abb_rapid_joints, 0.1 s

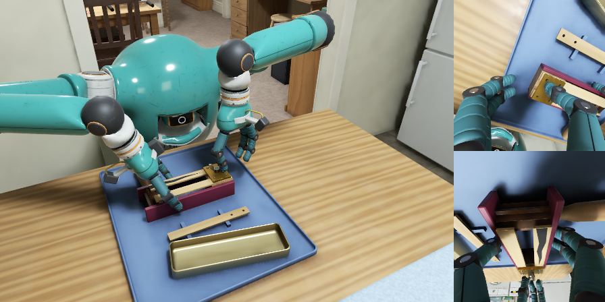R joints 135 90 -84 117 -59 69 57, 481 -163 34, 2 43 -90, -100 7 1, 72, tips 0 -49 146, 12 40 146, -12 40 146. L joints 152 46 -90 91 -62 88 4, 495 -10 77, 1 -2 -100, 32 -95 2, 47, tips 0 34 146, 12 -30 146, -12 -30 146. Torso joints 237. Base. Camera 1054 -324 531, -73 39 -56, 48 88 -1
T_ROB_R: MoveAbsJ [135.1,90.3,-84.5,116.7,-58.7,69.2,57.2], vmax, fine, tool0;
T_ROB_R: g_MoveTo 71.6;
T_ROB_R: Set_thumb [0.0,-48.5,145.5];
T_ROB_R: Set_index [11.5,40.0,146.4];
T_ROB_R: Set_middle [-11.5,40.5,146.5];
T_ROB_L: MoveAbsJ [152.4,45.8,-89.6,91.0,-62.0,88.1,4.3], vmax, fine, tool0;
T_ROB_L: g_MoveTo 46.6;
T_ROB_L: Set_thumb [0.0,33.7,146.0];
T_ROB_L: Set_index [11.5,-30.2,146.5];
T_ROB_L: Set_middle [-11.5,-29.6,146.2];
Set_torso [236.6];
Set_base [0.0,0.0,0.0];

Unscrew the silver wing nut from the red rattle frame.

T_ROB_R: MoveAbsJ [134.9,90.3,-84.7,116.9,-59.0,69.0,57.3], vmax, fine, tool0;
T_ROB_R: g_MoveTo 56.7;
T_ROB_R: Set_thumb [0.0,-17.1,140.8];
T_ROB_R: Set_index [11.5,15.1,141.6];
T_ROB_R: Set_middle [-11.5,14.6,141.6];
T_ROB_L: MoveAbsJ [152.3,47.8,-88.5,95.1,-61.8,88.3,2.2], vmax, fine, tool0;
T_ROB_L: g_MoveTo 43.7;
T_ROB_L: Set_thumb [0.0,31.4,145.7];
T_ROB_L: Set_index [11.5,-30.9,146.4];
T_ROB_L: Set_middle [-11.5,-30.5,146.1];
